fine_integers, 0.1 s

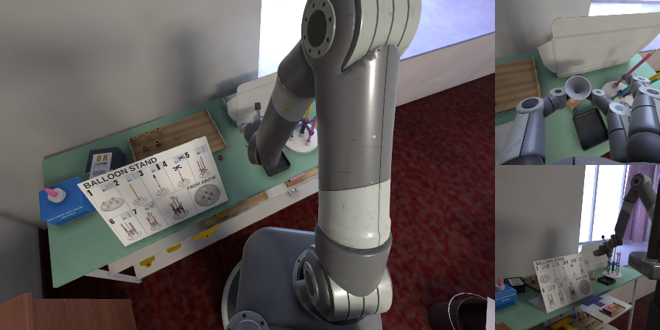R 580 195 227, 80 12 -59, 20 -98 6, 9, tips 0 -19 174, 30 95 177, 0 14 177, -30 95 176. Camera 5 165 937, 48 6 -87, 12 -99 0
57993,19544,22680,-27551,-3198,-14004,919,0,-1871,17447,3034,9460,17657,0,1378,17695,-3034,9453,17583

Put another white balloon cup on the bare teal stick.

59503,17193,23675,-28353,-1110,-14483,20,0,586,16264,3034,9504,17657,0,-2330,15501,-3034,9425,17595
